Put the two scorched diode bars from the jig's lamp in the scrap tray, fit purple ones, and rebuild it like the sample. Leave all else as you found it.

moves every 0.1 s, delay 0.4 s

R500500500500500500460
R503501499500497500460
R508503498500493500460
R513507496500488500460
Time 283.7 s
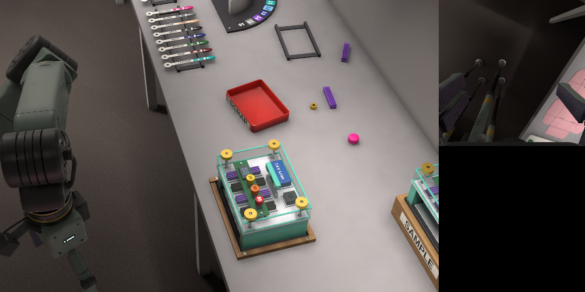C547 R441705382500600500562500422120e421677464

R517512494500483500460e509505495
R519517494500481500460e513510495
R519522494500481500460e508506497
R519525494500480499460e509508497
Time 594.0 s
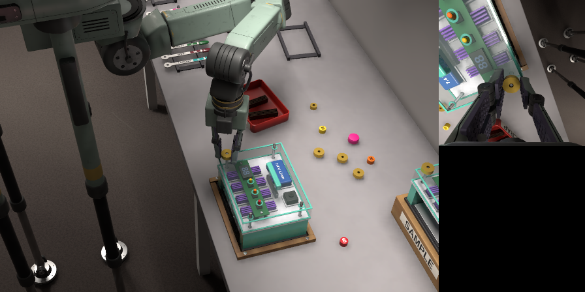C547 R503753485500600500401500516023e529714569

R500500500500497500500
R500500500500478500500
R500500500500456500500
R500500500500446500500
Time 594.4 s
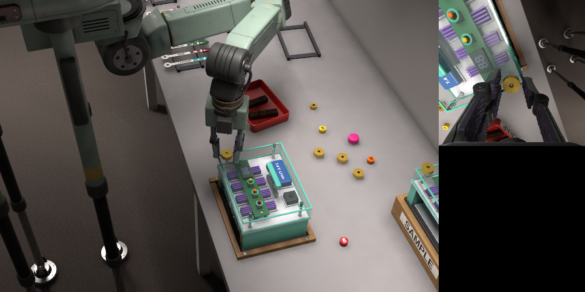C547 R503753485500600500401500515033e529713569

R500500500500444500500
R500500500500444500500e491473506
R500500500500445500500
R501500499500444500500
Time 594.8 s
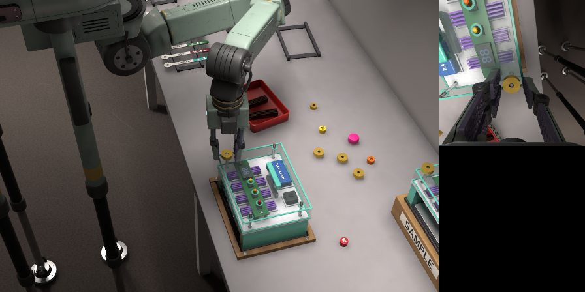C547 R503753485500600500401500483033e528710570

R501500500499445500500
R501500500499445500500e496493503
R500500500500444500500e502504500
R500500500500444500500e502504500
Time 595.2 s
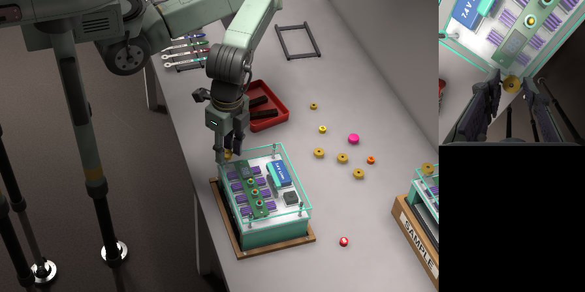C547 R503753485500600500446501416033e524699572

R500500500500446500500e500500501
R500500500500445500500e499498502
R500500500500444500500e501502501
R500500501500445500500e499498502
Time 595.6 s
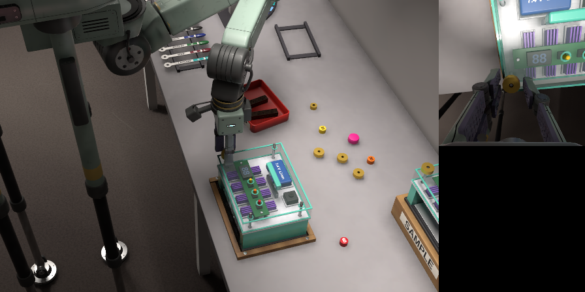C547 R503753485500600500525500403033e522694573

R500500501500445500500e500501501
R500500500500445500500e500500501
R500500500500444500500e501503500
R500500500500444500500e499498501
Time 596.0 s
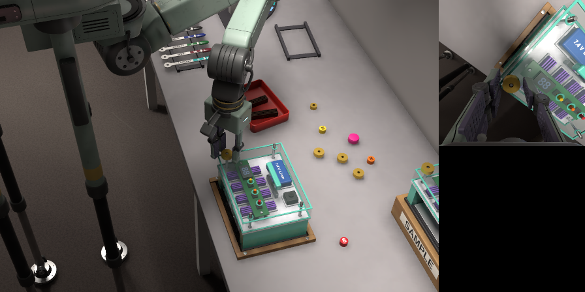C547 R503753485500600500588500453033e522694573

R500500500500444500500e500500500
R500499500500444500500e501502500
R500500500500445500500e500500500
R500500501500445500500e499499500
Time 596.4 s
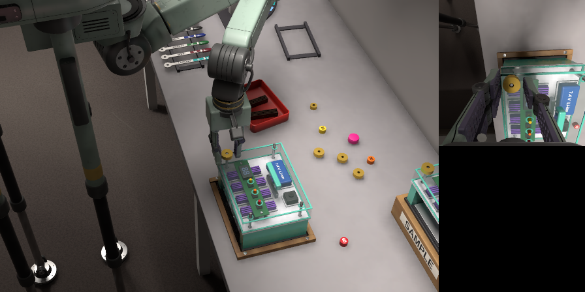C547 R503753485500600500595500531033e522694574

R499500501500445500500e498497500
R499500500500444500500e501502499
R500500500500444500500e499497499
R500500499500444500500
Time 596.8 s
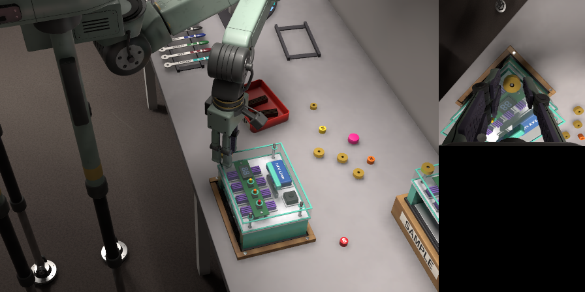C547 R503753485500600500541500591033e522694574

R500500500500449500500e497493500
R500500500500468500500e502506499
R500501500500488500500
R500500500
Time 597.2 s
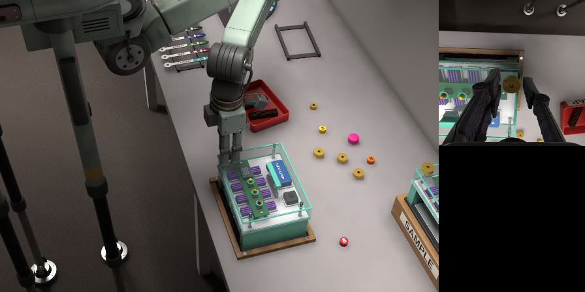C547 R503753485500600500461500592033e522694574

R500499500500500500484
R500500500
hold
hold
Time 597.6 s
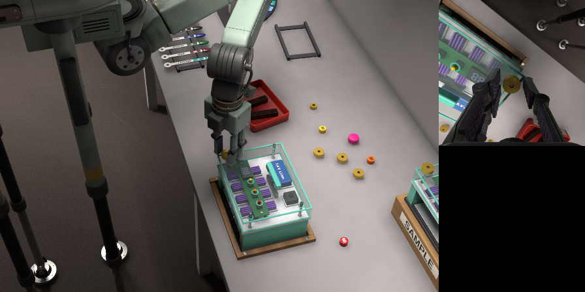C547 R503753485500600500422500562033e521692574

hold
hold
hold
R500500500500500500490
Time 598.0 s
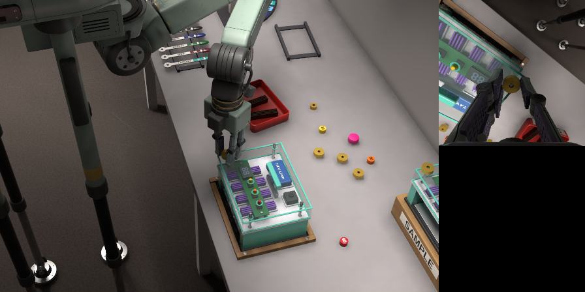C547 R503753485500600500422500562024e521692574

R500500500500504500500
R500500500500523500500
R500500500500543500500e510522497
R500500500500553500500
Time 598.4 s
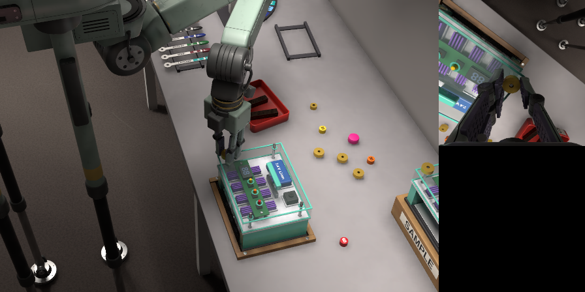C547 R503753485500600500422500562023e521692574

R500500500500556500500
R501500500500555500500e508525493
R501500500500555500500e504514496
R501500499500556500500e502506498
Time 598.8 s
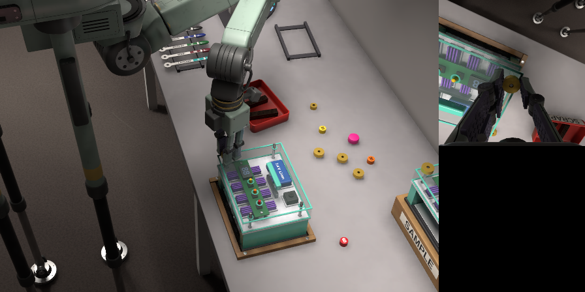C547 R503753485500600500446500584023e523697573

R500500499500556500500e500499500
R500500499500556500500e500499499
R500500499500555500500e499497500
R500500499500556500500e500499499
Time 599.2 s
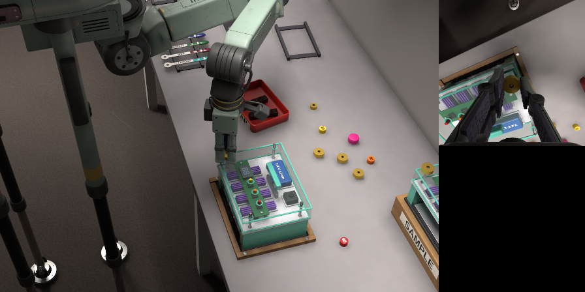C547 R503753485500600500524500597023e527706572

R500500499500555500500e502505499
R500500499500556500500e500499498
R500500499500555500500e500499498
R500500499500556500500e499496499
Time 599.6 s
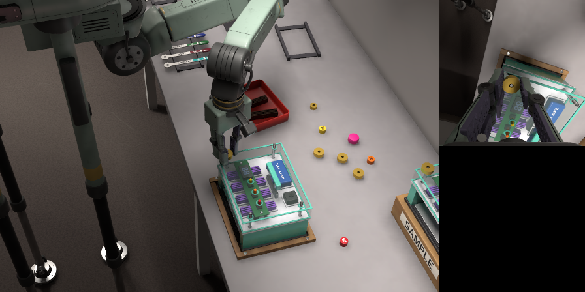C547 R503753485500600500588500547023e527706572

R500500499500556500500e500499499
R499500499500555500500e500498499
R499500499500556500500e501501499
R499500499500555500500e499496499
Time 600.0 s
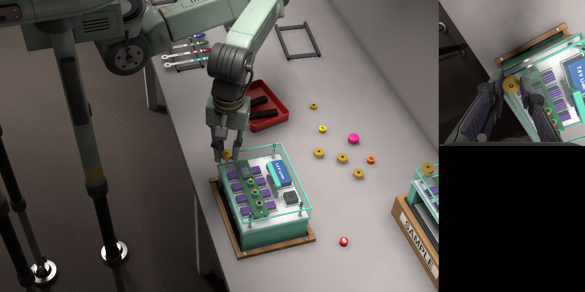C547 R503753485500600500595500468023e527706571

R499500499500556500500
R499500500500557500500e500500500
R499500500500556500500e500500499
R499500500500555500500e499496501
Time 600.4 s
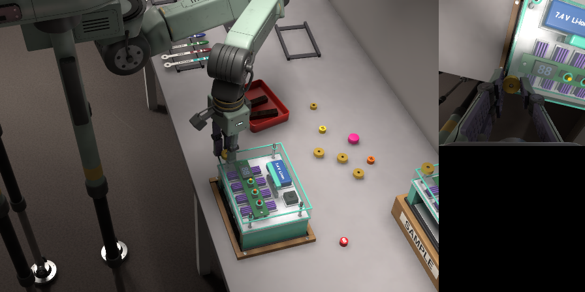C547 R503753485500600500541500409023e527706571

R500500500500556500500e500500499
R500500499500557500500e499496499
R500500499500556500500e501503499
R500500499500557500500
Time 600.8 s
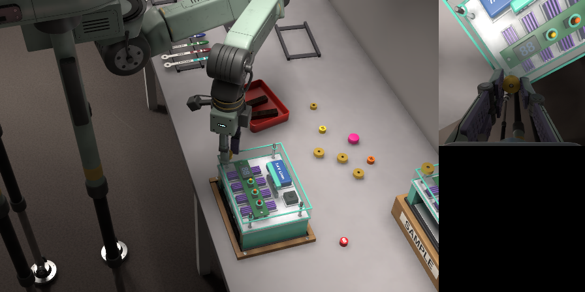C547 R503753485500600500461500408024e527707571

R500500499499554500500
R499500499499536500490
R500500500500514500490
R500500500500504500490
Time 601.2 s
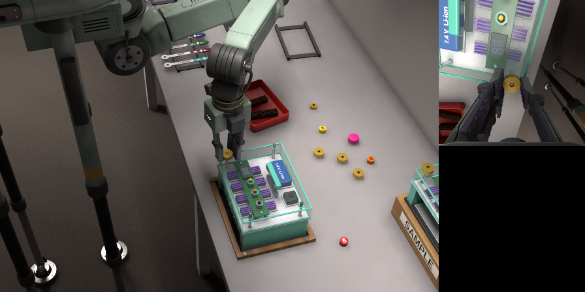C547 R503753486500600501407500464023e527706571

hold
hold
hold
hold
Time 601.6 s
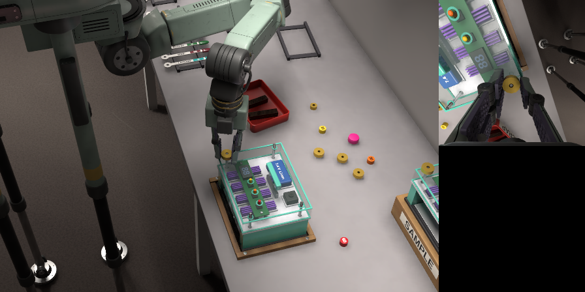C547 R503753485500600500401500514023e528712569

hold
hold
R500500500500500500510
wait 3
R500500499500489500500
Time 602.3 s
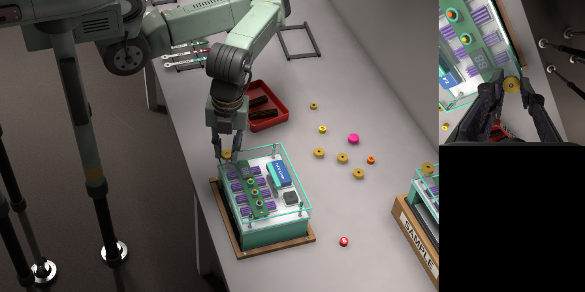C547 R503753485500600500401500515023e528712569

R500500499500467500500
R500500500500451500500
R500500500500446500500
R500500500500447500500e492475506
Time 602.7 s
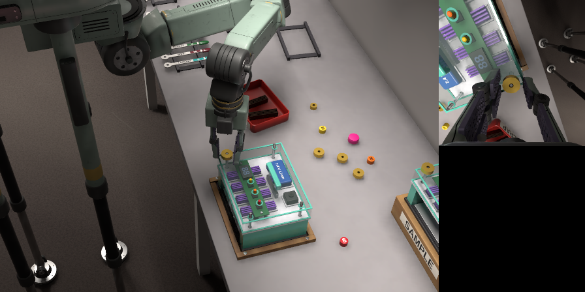C547 R503753485500600500401500513033e528712569

R500500500500445500500
R501499500500446500500
R501500500500446500500
R501500500499446500500e496492503
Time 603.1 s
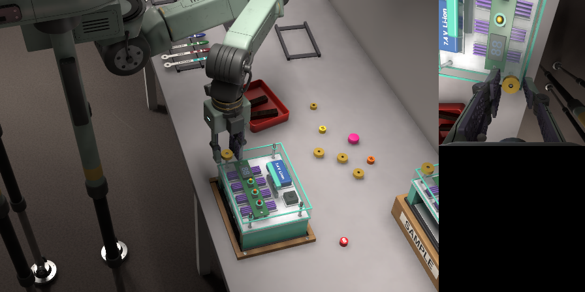C547 R503753485500600500416500446033e527705571

R500500500499446500500e500502502
R500500500500446500500e501503501
R500500500500447500500e500500500
R500499500500447500500e500500501
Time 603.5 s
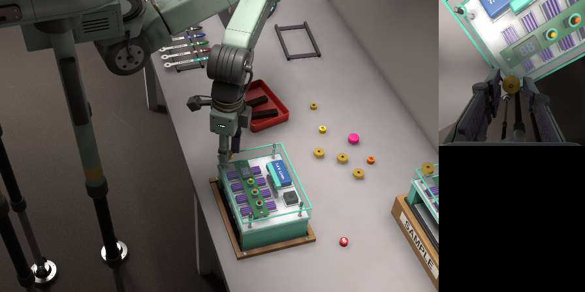C547 R503753485500600501480501402033e523694573

R500500500500446500500e500499501
R500500500500446500500e500500501
R500500501500446500500e499498501
R500496501500455500500e500501501
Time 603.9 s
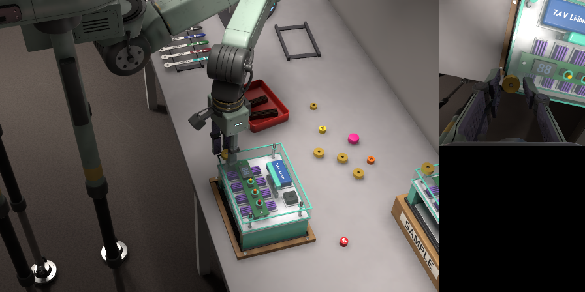C547 R503753485500600500556500417033e522694573

R500489500500471500500e499498500
R502483500500482500503
R506478502500484500500e494488504
R514481507500482500500e498502508
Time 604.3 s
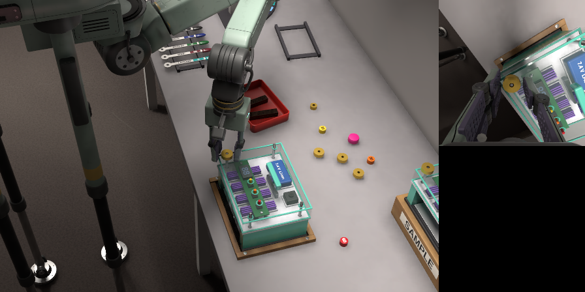C547 R503753485500600500598500482033e522694573

R527490512500481500500e499511514
R538497517500481500500e495510519
R545500520500481500500
R549501522500481500500
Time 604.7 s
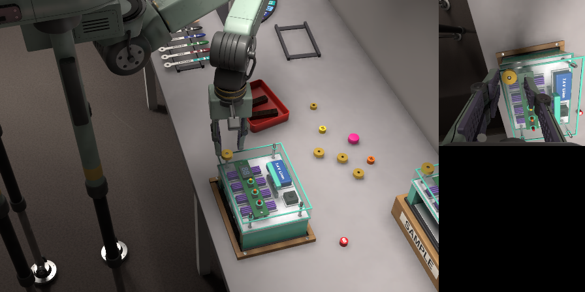C547 R505745486500600500599500512036e521691574

R551501523500480500500
R548507522501481499500
R546516520501481499500
R544525518500481499500
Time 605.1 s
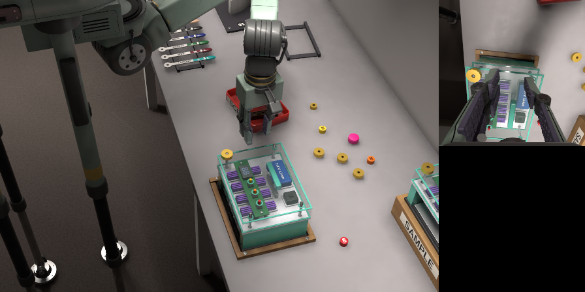C547 R522743493499600499592501540036e519695582

R540532517500481499500
R535537516500481499500
R531541514500481499500
R524537510500482499500e504518502
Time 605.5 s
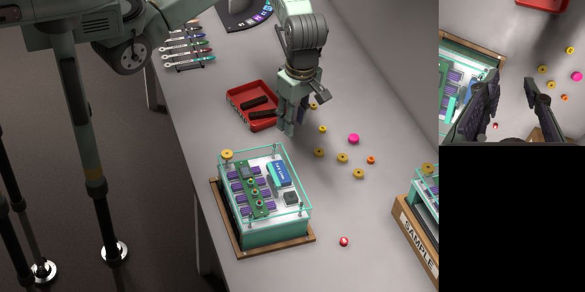C547 R542748503499600500576501565036e516697588

R514527505500485499500e503515502
R506516502500491499500e502507500
R502507501500496499500
hold
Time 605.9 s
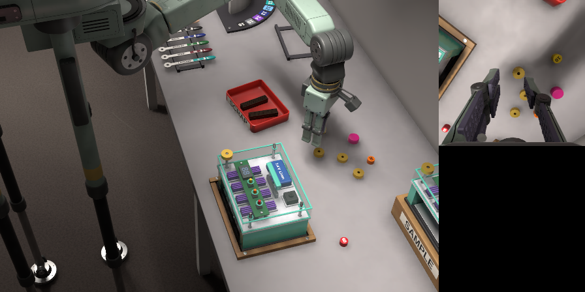C547 R557764509499600500555501584036e517703590

hold
hold
R500506500
R499513500
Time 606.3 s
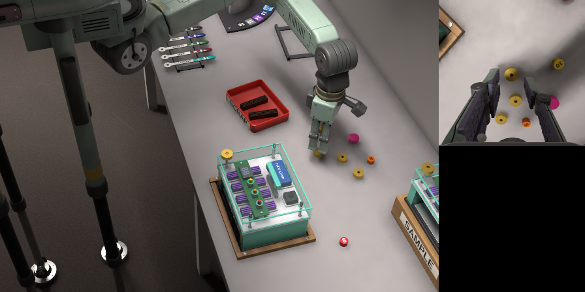C547 R560770510500600500544500590036e518707591

R499517500
R500518500
R500514500
R500509500
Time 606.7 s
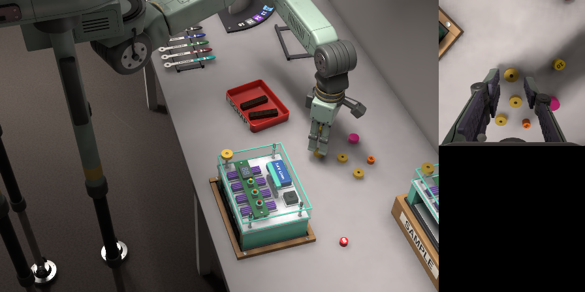C547 R560771511500600500544500590036e518708591

hold
hold
R500500500500500500481
hold
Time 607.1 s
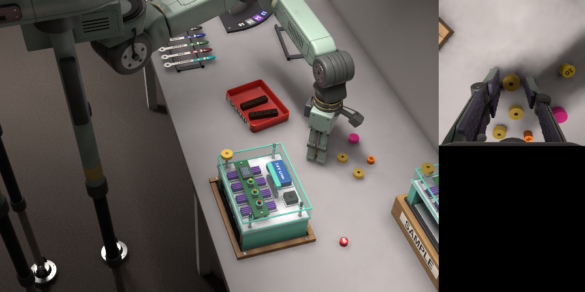C547 R559778511500600500545500590036e518711591

hold
hold
hold
hold
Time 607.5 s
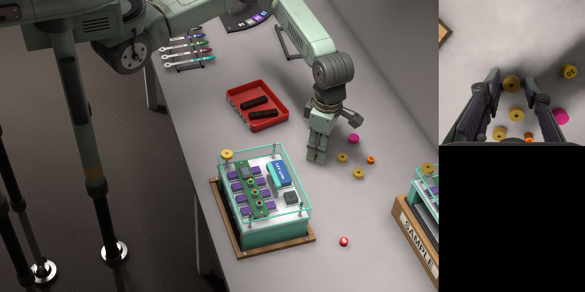C547 R559779511500600500545500590032e519711591

hold
R500500500500500500490
hold
hold
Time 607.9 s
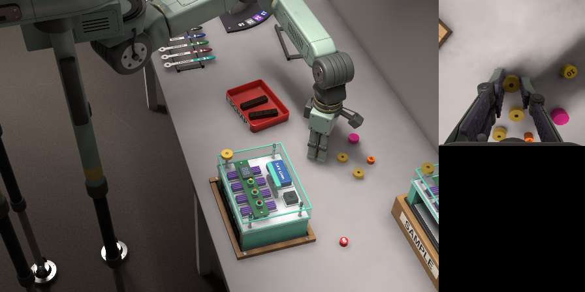C547 R559779511500600500545500590024e519711591

hold
hold
R500493500
R499484500500499500500
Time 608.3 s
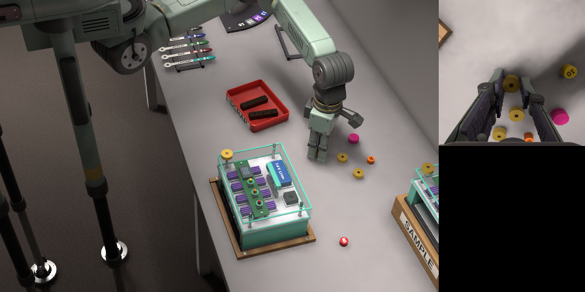C547 R559779511500600500545500590023e519711591

R497469498500496500500
R494457496500492500500
R490450494500487500500
R487447493500483501500
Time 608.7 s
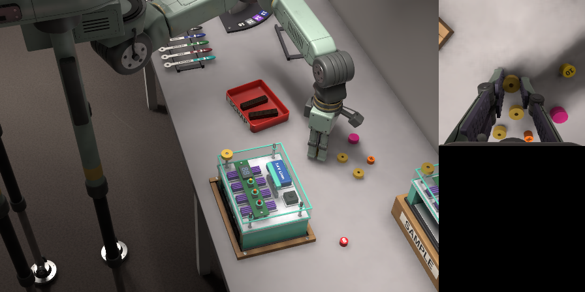C547 R559777511500600500545500590023e518711591

R487449492500482501500
R487451491500481500500
R486463491501481500500
R486477492500482501500e500493494
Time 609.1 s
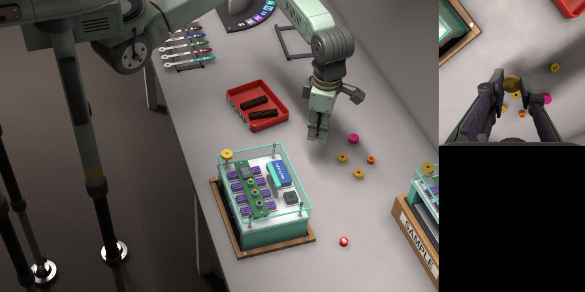C547 R556758509501600500531500595023e517702590

R486489492500481501500e504505497
R487497492500481500500e503503497
R486500491500481500500
R485500491500481500500
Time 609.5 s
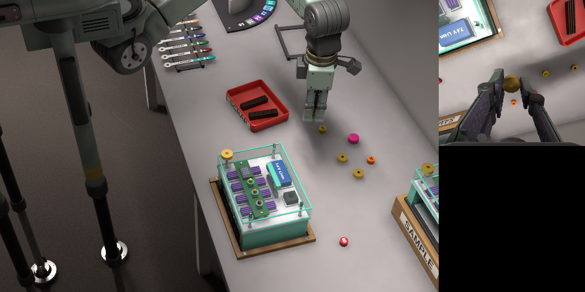C547 R550740505501600500503500600023e513689587

R486500492500481500500e503502497
R486500492500481501500e505506497
R487501492500482501500e502500497
R486500492500482500500e503501496
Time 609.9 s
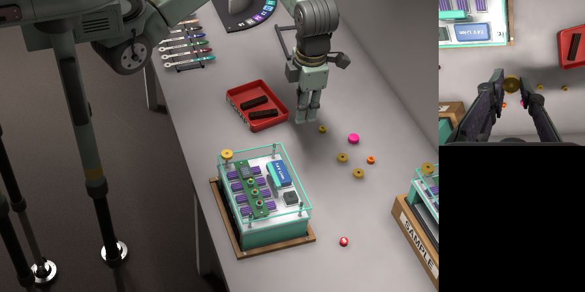C547 R544738501500600500475500597023e514689586

R486499492500481500500e505506496
R487500492500481500500e503502496
R486501491500481500500
R486500492500482500500e501497495
